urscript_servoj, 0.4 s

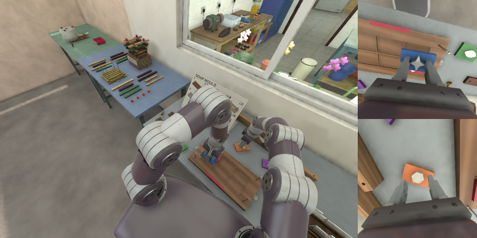R joints -6 70 9 57 1 44 -60, 583 -134 43, -1 1 -100, -91 41 1, 54. L joints -26 29 34 99 -1 18 11, 377 33 100, 0 0 -100, 27 96 0, 41. Torso joints 823. Base. Camera 11 34 835, 55 30 -78, 47 -88 0
servoj([-0.1037, 1.2190, 0.1581, 0.9987, 0.0089, 0.7693, -1.0485]) # right
rq_move(109) # right
servoj([-0.4605, 0.4994, 0.5910, 1.7329, -0.0097, 0.3182, 0.1962]) # left
rq_move(145) # left
set_torso([0.823])
set_base([0.000, 0.000, 0.0000])

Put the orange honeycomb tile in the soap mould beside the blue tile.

servoj([-0.1049, 1.2199, 0.1603, 0.9990, 0.0052, 0.7604, -1.0423]) # right
servoj([-0.4666, 0.6262, 0.6329, 1.6560, 0.0076, 0.2207, 0.1683]) # left
rq_move(172) # left
